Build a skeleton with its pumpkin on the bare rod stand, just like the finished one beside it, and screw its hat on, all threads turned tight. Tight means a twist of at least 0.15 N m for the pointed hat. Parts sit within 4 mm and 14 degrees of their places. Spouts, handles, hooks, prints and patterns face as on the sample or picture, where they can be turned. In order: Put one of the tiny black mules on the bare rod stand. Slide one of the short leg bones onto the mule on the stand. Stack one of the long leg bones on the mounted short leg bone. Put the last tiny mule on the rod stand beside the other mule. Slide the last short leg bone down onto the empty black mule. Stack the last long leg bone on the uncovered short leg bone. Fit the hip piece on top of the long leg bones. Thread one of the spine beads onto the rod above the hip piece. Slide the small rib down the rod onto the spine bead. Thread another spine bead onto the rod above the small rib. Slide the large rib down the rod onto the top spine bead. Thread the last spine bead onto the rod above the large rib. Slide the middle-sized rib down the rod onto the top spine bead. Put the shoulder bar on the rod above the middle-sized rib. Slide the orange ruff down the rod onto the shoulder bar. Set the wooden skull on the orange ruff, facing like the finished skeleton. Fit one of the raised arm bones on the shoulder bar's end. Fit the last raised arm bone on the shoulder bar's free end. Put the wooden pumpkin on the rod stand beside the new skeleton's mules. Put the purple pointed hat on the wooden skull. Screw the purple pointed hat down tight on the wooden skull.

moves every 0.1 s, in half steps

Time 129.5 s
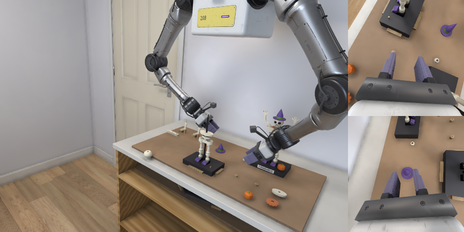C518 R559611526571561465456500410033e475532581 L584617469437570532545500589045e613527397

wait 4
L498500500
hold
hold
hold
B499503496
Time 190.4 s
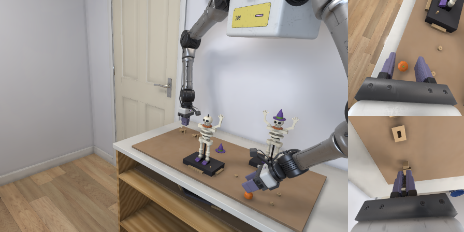C518 R522622580498600502435501424006e523499603 L573624430438570535548500587047e610529362

R500456484500484500500
R503460472500474500500
R504466461498468500500
R503472457498464500500
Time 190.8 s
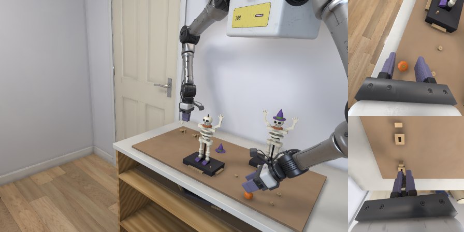C518 R522614573497600501452500412006e521493605 L573624430438570535548500587047e610529362

R503474455500462500500
R503478457500462498500e479496492
R503482459500464498500
R501482460500462500500
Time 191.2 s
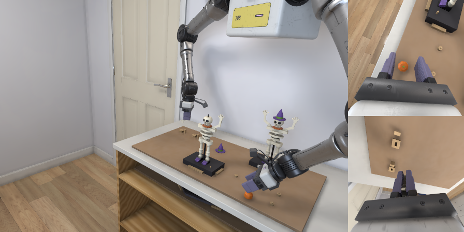C518 R523609564498600501479500402006e518492604 L573624430438570535548500588047e610530362

R504482461500462500500
R504484463500462500500
R502486466500464500500
R502486466500464498500
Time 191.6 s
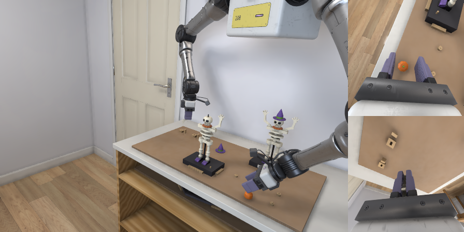C518 R524606556498600500507500400006e515493603 L573624430438570535548500588047e610530362

R502484468500462498500
R502484468500462500500
R504486467500462500500
R502486468500462500500
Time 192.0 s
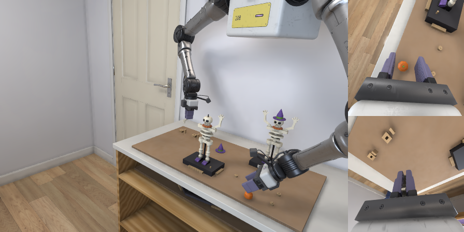C518 R524603550498600500532500405006e513494601 L573624430438570535548500588047e610530362

R503486470500464500500e478504484
R503486470500464500500
R502484468500462498500
R503484470502462498500
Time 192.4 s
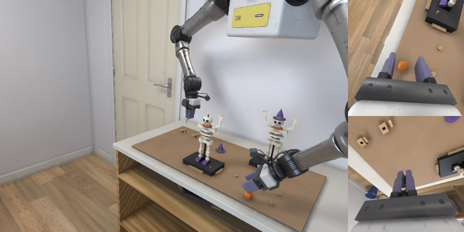C518 R525599542499600499561500421006e509494598 L573624430438570535548500588047e610530362

R503486472500462500500
R501486470500462500500
R503486470500462500500
R503486470500464500500
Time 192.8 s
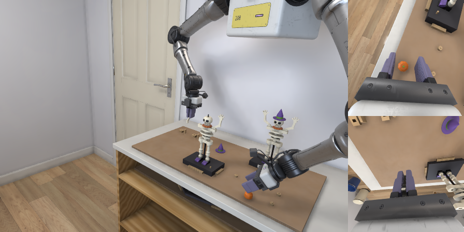C518 R526596536499600499581500441006e505496594 L573624430438570535548500588047e610530362

R503484470500464500500
R503484470502462500500e473504477
R501484470502462500500e471504473
R503486470500462500500
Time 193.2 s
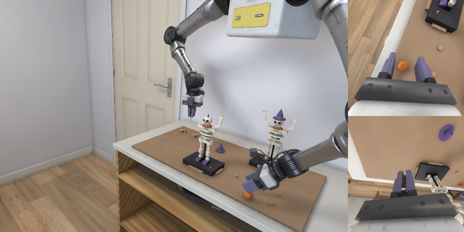C518 R526592529500600500594500466006e500497589 L573624430438570535548500588047e610530362

R503486472500462500500
R503484470500464500500
R502482468500464500500
R503482470500462500500e485508478
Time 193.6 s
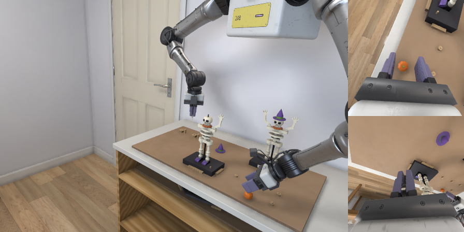C518 R527589522499600499600501494006e495498584 L573624430438570535548500588047e610530362

R502484468500462500500e488510479
R502484468502462500500
R502482466502462500500
R502480466500464500500
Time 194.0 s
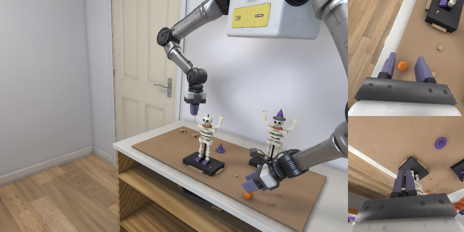C518 R527585515500600500597500523006e491500578 L573624430438570535548500588047e610530362

R504480465500464500500e482508470
R504480463500462500500e489512473
R504480461500462500500e484510466
R503480457500462500500
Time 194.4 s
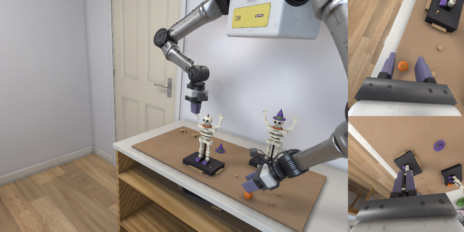C518 R528580507500600500587500550006e488502571 L573624430438570535548500588047e610530362

R503478455500462500500
R503480453500464500500
R503484455500468500500
R503492459500476500500
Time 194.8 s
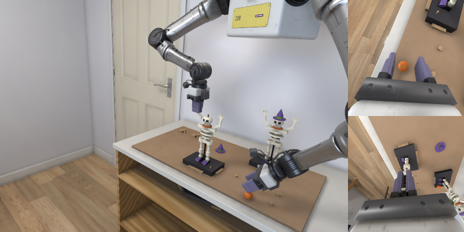C518 R529576497499600500571500570006e482502559 L573624430438570535548500588047e610530362

R503502470500482500500
R500516482500488500500
R499524492500494500500
R502516498
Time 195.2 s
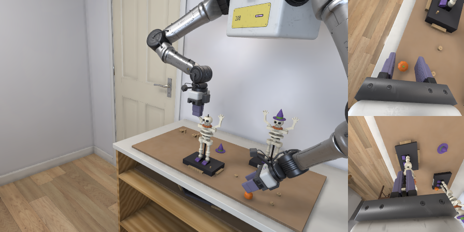C518 R529580494499600500566500575006e480504552 L573624430438570535548500588047e610530362

hold
R498500500500500500500
hold
hold
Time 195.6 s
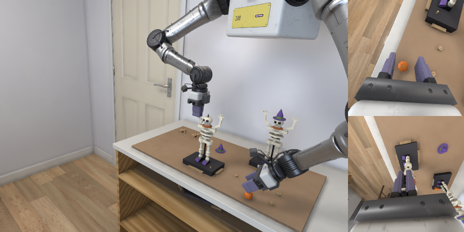C518 R529580494500600500566500576006e481504552 L573624430438570535548500587047e610530362

R500504502
R498510504500502500500
R498510504
R500508502
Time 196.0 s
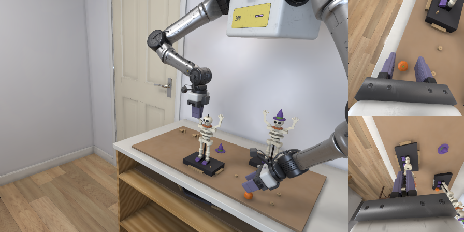C518 R529581494500600500566500575006e481505553 L573624430438570535548500587047e610530362

R500508502498500498500
R498508502495500494500
R496510504493500491500
R496510502491500491500
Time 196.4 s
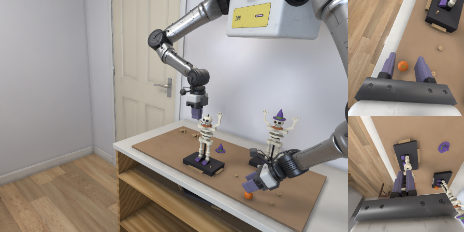C518 R529584495505600496566500575006e482504555 L573624430438570535548500587047e610530362

R496510502493500495500
R498512502498500496500
R500514500
R500516500
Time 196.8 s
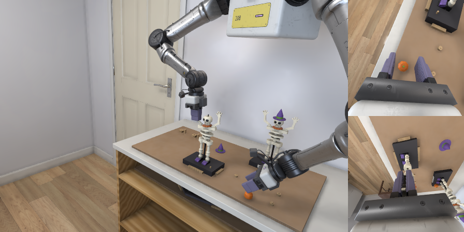C518 R529585495508599493566500575006e482503558 L573624430438570535548500588047e610530362

R500516500
R500514500
hold
hold
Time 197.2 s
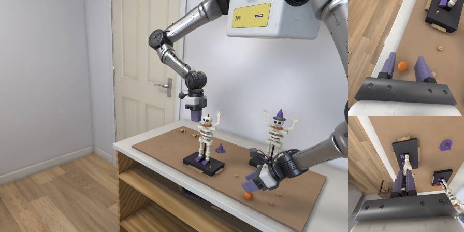C518 R529586495509599493566500575006e482504558 L573624430438570535548500587047e610530362

R500502500505500507500e496504486
R500494500509500511500
R502492500512500513500
R502492500509500511500
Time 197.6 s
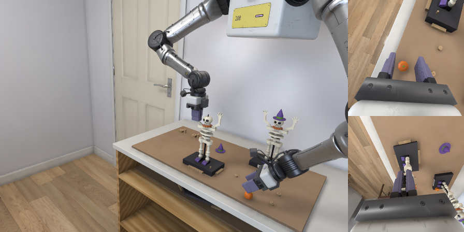C518 R529585494502600497566500575006e482505554 L573624430438570535548500588047e610530362

R502494500507500507500
hold
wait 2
R500500500500500500510
hold
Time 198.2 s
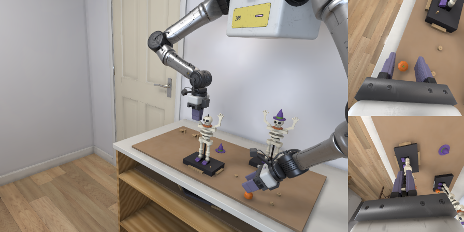C518 R529585494499600501566500575006e482506552 L573624430438570535548500588047e610530362

hold
hold
hold
hold
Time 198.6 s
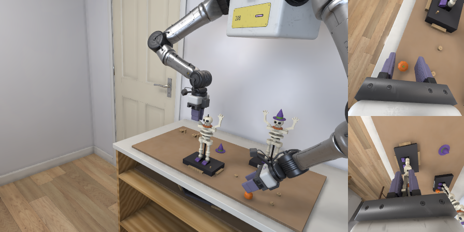C518 R529585494499600501566500575016e482506552 L573624430438570535548500587047e610530362

R494498503 L500508500
R487496510 L500520498500498500500
R480494520 L500530498
R473492527 L500534498500498498500
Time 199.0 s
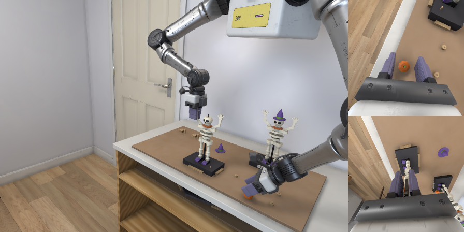C518 R526584497499600501566500575016e481504555 L573629430438570534548500588047e610531364

R463488532e509474557 L500530500
R454486539e514470567 L500522500
R462490541e506466554 L502514500498500500460
R477492529500498500500 L500506500498500500460
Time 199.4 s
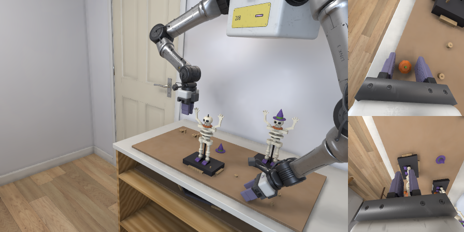C518 R517581505499600501566500575016e482497567 L573633430438571533547500588047e609534368

R492496519500496500500 L500500498500500500460
R498498514500496500500 L502500500
R499498508
L500500500500500500460
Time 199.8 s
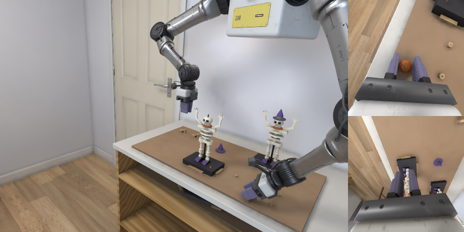C518 R517580508499600500564500577016e483494570 L573633430438571533547500588031e609534368

hold
hold
hold
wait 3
R517504506500494500500 L500482502
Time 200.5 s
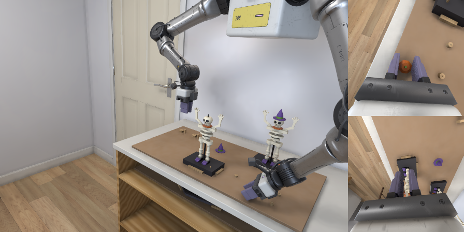C518 R517580508499600501564500577016e483494570 L573633430438571533547500588030e609534368

R538508512500488500500e522524514 L496466504
R563518519500480500500e534538518 L490464515500502500500
R577528525500472500528e540546514 L480468533500506500500
R579536525500468500500e544550513 L462478557500508500500
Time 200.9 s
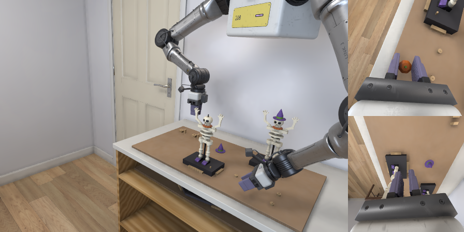C518 R531585512499600500550500587017e489502573 L569625435439571535550500587030e609532365

R573542522500464500500e548552511 L448488574500512500500
R563548521500462500500e548548511 L441490587502514500500
R556550518500462498500e538542502 L439488587502514500500
R552554516500462498500e531536492 L441486587500516500500
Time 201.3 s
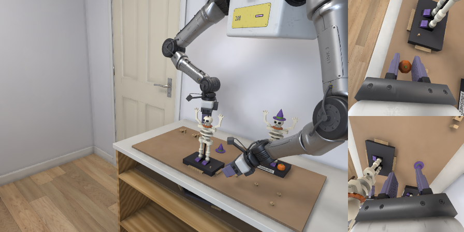C518 R544594516500600500527500596044e499512574 L558623451442571541557499582030e599537372

R548556517500464500500e536536494 L443484585500516500500
R548558515500464500500e538536494 L447490579500512500500
R548560515500462500500e540538494 L453500568500508500500
R546564513498462500500e539538488 L463512544500506500500
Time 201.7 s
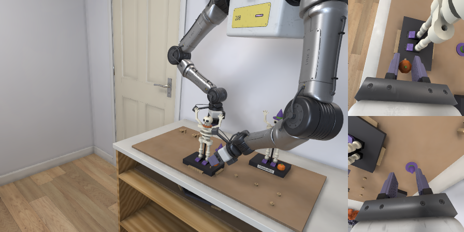C518 R555609520500600500495500600044e507520572 L545622469446571546565500576030e586541382

R546570515500464500500e545538489 L477520525
R548574515500466500500e544538483 L489514509
R548574515500470498500
R535558510500478498500
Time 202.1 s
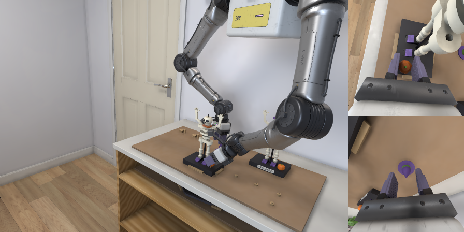C518 R565625523500600500471500596044e516529568 L543624471447571547566499576030e583543386

R521538506500488500500e525520489 L500500498
R511518505e520510502
R504506502500498500500
L500500500
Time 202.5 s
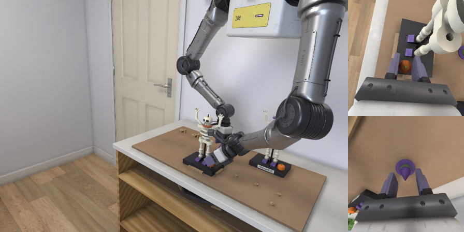C518 R567629524500600500467500594044e520532567 L543624471447571547565500576030e583543386

hold
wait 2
L498502500
L498506500
L498510500
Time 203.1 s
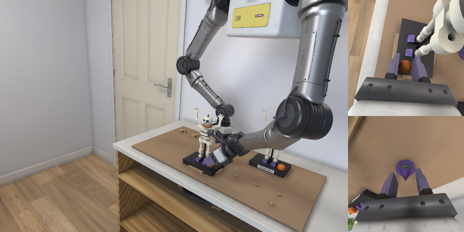C518 R567629524500600500467500594044e519532566 L543625471447571547565500576030e583543387

L500512500
L500512500
L500510500
hold
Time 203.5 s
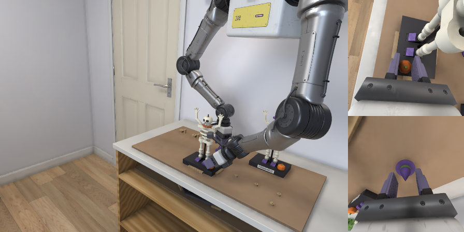C518 R567629524500600500467500594044e519532567 L543627471447571547566499576030e584544388

hold
hold
L500500500500502500511
hold
L500500498500500500500
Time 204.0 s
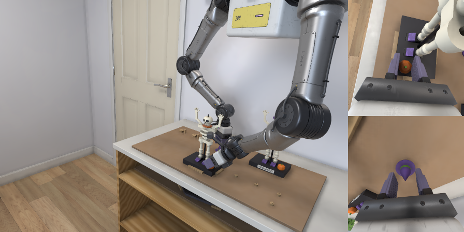C518 R567629524500600500467500594044e519532567 L543628472447571547566500575030e584544388

hold
hold
hold
R500508500 L504496498
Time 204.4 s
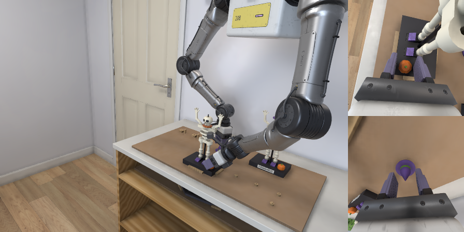C518 R567629524500600500467500594044e519532567 L543628471447571547566499575041e584544388

R502524498 L513488490
R502534498 L522480479
R502532498 L531474470
R500522500500500500460 L534476466
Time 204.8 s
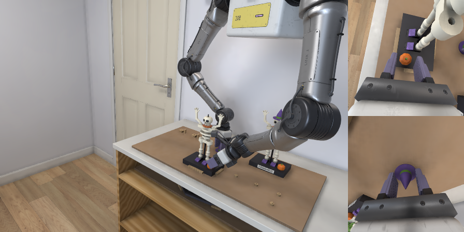C518 R567635524500600500467500594044e522534564 L547624467447571547566500575041e587542382

R500510500500500500460 L536486462
R500502500500500500460 L532494464
L525494471
R500500500500500500465 L516494480
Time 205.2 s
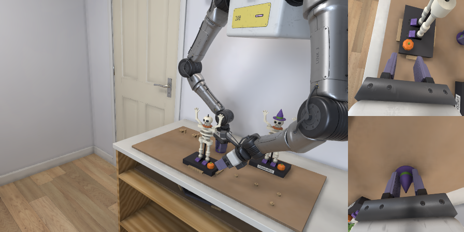C518 R568636524500600500467500594027e522534563 L554621460447571547566500575041e592539375

hold
hold
hold
hold
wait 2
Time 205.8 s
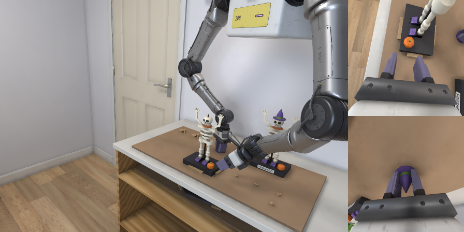C518 R567636524500600500467500594026e522534563 L555621459447571547566499575041e593538374

R500484500
R498462498500498500500
R493438493500490500500
R488420485500480500500e468474522
